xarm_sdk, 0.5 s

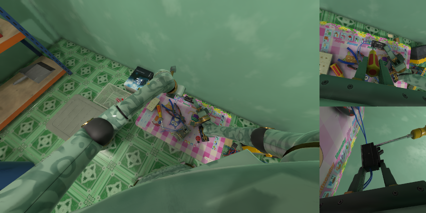R 541 -342 353, 100 7 1, -4 45 89, 38. L 565 -210 487, 11 -50 -86, -72 -64 28, 25. Camera 298 -17 1013, 38 -11 -92, -29 -96 0
right.set_servo_cartesian([541.0, -341.5, 352.8, 89.5, 26.5, 93.8])
right.set_gripper_position(294)
left.set_servo_cartesian([564.6, -209.7, 487.2, 161.9, -25.3, -40.6])
left.set_gripper_position(195)

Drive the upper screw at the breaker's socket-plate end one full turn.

right.set_servo_cartesian([540.9, -341.2, 354.8, 89.0, 26.2, 93.9])
right.set_gripper_position(220)
left.set_servo_cartesian([562.4, -208.0, 485.0, 162.1, -25.3, -40.5])
left.set_gripper_position(119)
